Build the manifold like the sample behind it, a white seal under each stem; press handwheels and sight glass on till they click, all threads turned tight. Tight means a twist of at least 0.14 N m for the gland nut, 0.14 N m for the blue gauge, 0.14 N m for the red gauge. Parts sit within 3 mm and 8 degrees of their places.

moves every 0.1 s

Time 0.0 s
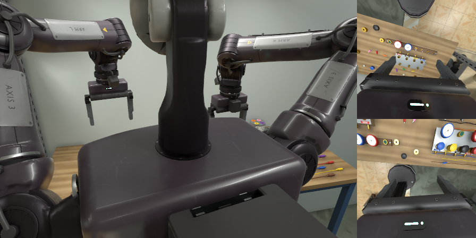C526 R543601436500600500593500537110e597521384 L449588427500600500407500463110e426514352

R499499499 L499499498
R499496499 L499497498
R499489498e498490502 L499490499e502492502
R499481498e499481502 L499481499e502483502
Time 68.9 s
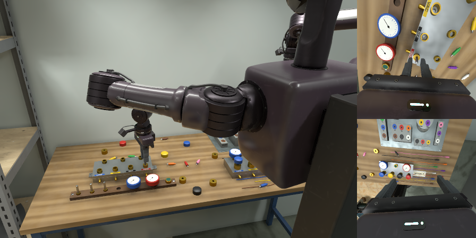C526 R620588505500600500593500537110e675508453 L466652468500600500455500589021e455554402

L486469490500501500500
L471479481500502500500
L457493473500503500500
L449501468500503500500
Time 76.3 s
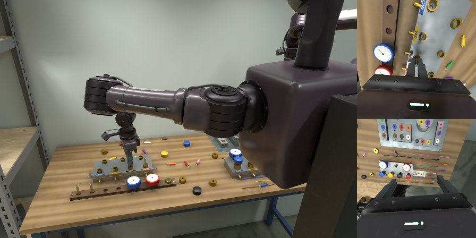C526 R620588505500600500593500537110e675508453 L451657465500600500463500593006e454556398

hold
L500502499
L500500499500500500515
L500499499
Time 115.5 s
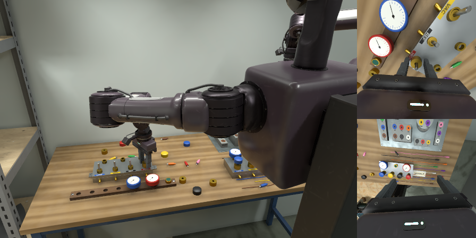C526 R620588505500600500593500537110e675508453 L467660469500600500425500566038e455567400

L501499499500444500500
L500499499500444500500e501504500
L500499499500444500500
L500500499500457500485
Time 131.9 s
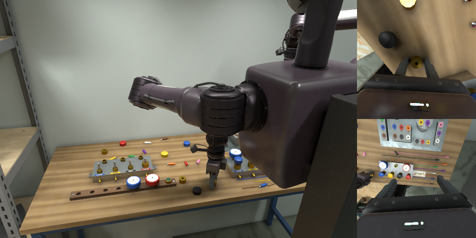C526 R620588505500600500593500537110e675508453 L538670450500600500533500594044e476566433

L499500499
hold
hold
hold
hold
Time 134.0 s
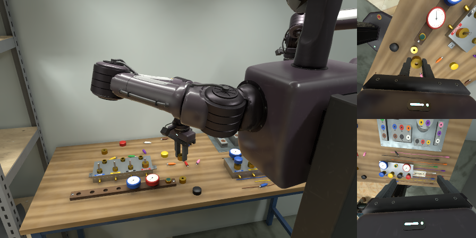C526 R620588505500600500593500537110e675508453 L502642456501600500427500568028e457548406

L452495518500453501500e488496479
L452495518500453501500
L452495517500453500500
L452494517500453500500
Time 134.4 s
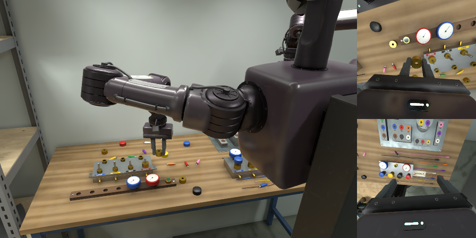C526 R620588505500600500593500537110e675508453 L480640461501600500400501501028e454549396

L452494517500453500500e497501494
L454495517500454500500e500497499
L456495516500456501500e502495503
L462495514500461501500e503498506
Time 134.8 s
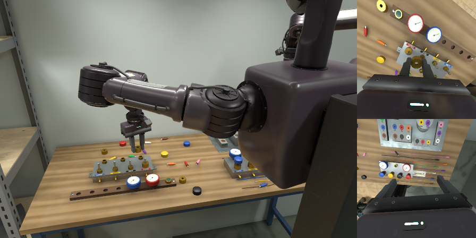C526 R620588505500600500593500537110e675508453 L458638464501600500422500437028e453548394

L468498512500468500500e503500507
L477507508501477500500
L487515504501486501500
L494515501500494501500
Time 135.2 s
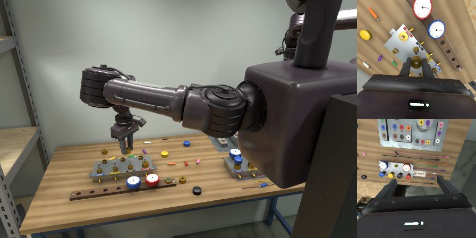C526 R620588505500600500593500537110e675508453 L449643466500600500445500416028e453550396

L499511500
hold
L501501499
hold
hold
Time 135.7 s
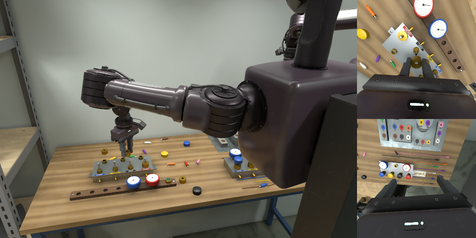C526 R620588505500600500593500537110e675508453 L449645466500600500445500416028e454551397

hold
hold
L501498499
L502498499
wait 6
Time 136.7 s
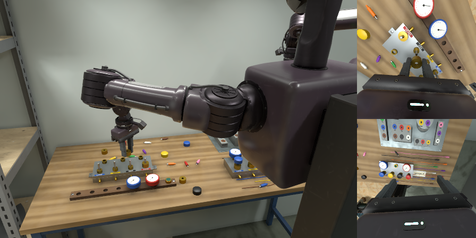C526 R620588505500600500593500537110e675508453 L449645466500600500445500416028e454551397

L503504497
L505510495
L505514495
L504515496
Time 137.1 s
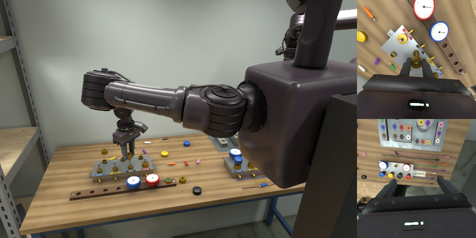C526 R620588505500600500593500537110e675508453 L451649466500600500445500416028e453552397

L502513498
L501509499
L500504499
hold
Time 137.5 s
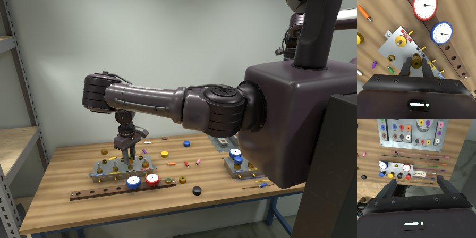C526 R620588505500600500593500537110e675508453 L451654465500600500445500416028e454554397

hold
L501505499
L501510499
L501511499
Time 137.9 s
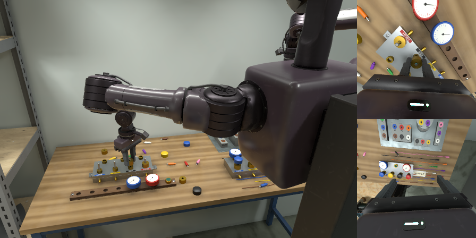C526 R620588505500600500593500537110e675508453 L451656465500600500445500416028e454555398

L501509499e503501506
L501508499
L501505499
hold
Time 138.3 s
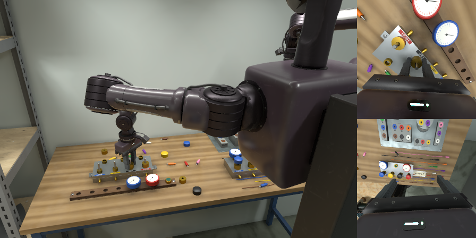C526 R620588505500600500593500537110e675508453 L451660465500600500445500416028e454556399

hold
L500501499501522500500
L500501499501546500500
L500501499500554500500
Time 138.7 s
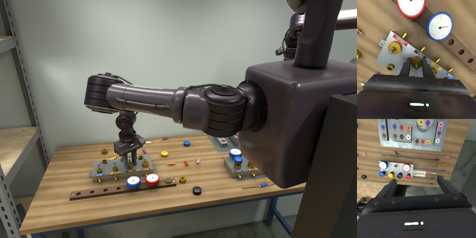C526 R620588505500600500593500537110e675508453 L451660465500600500421500439028e454555399

L500501499500554500500
L500501499501555500500
L500501499500555500500e500501501
L500501499500555500500
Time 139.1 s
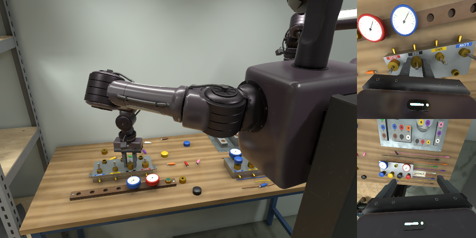C526 R620588505500600500593500537110e675508453 L451660465500600500401500517028e454554400

L500500499501555500500e500504500
L500500499501555500500
L500500499500555500500
L501500499500555501500e501499503
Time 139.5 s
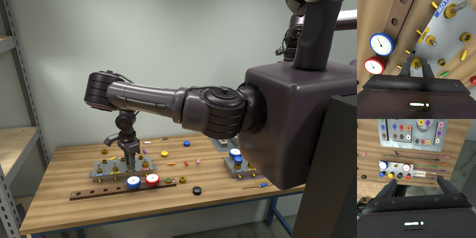C526 R620588505500600500593500537110e675508453 L451660465501600500447500585028e455554400

L501500499501554501500
L501500499501554500500e501501502
L500500499501554500500e500505500
L500500499501554500500
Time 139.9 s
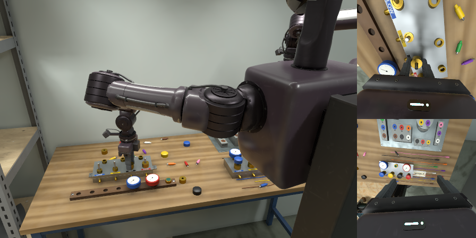C526 R620588505500600500593500537110e675508453 L451660465500600500526500596028e454554400

L501500499501554500500e501501502
L501500499501554500500
L501500499501554500500e501501502
L501500499501555500500
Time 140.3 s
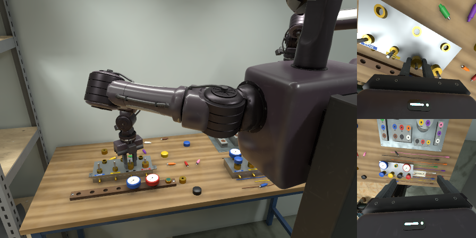C526 R620588505500600500593500537110e675508453 L451660465500600500589500546028e454554400

L501500499501555500500e500504500
L501500499500554500500
L501500499500554500500e501501503
L501500499500555500500
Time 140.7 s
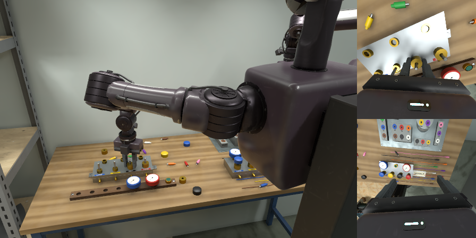C526 R620588505500600500593500537110e675508453 L451660465500600500594500465028e454554400

L501500499500554500500e502500504
L501500499501554500500e500504500
L501500499500550500500
L501500499500532500500
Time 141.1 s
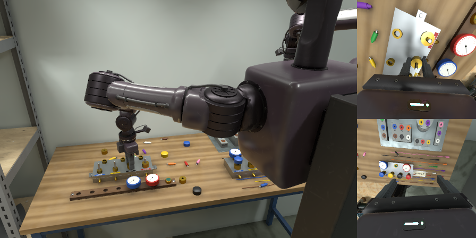C526 R620588505500600500593500537110e675508453 L451660465500600500540500408028e454554400

hold
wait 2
L501500499500500500510
hold
hold
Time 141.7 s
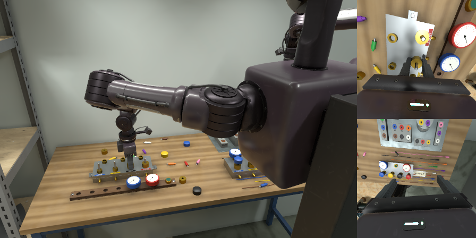C526 R620588505500600500593500537110e675508453 L451660465500600500530500405028e455553401

hold
hold
hold
L500498499501487500500
